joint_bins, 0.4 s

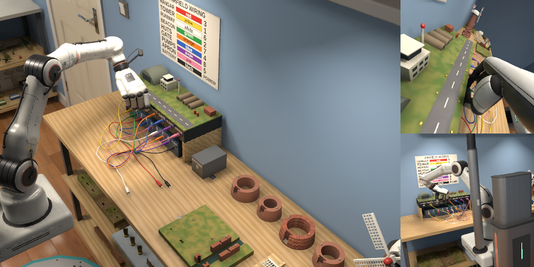R joints -29 33 74 -73 114 93, 646 189 119, 10 -9 -99, -10 -99 8, 0, tips 24 53 154, 26 78 157, 10 64 89, -15 61 80, -31 59 72. Torso joints 408. Base. Camera -134 -1266 1181, 48 65 -59, 80 -60 0

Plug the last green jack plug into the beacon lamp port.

128 130 125 127 129 127 0 127 129 128 128 127 128 128 128 128 128 128 128 128 128 128 128 128 128 128
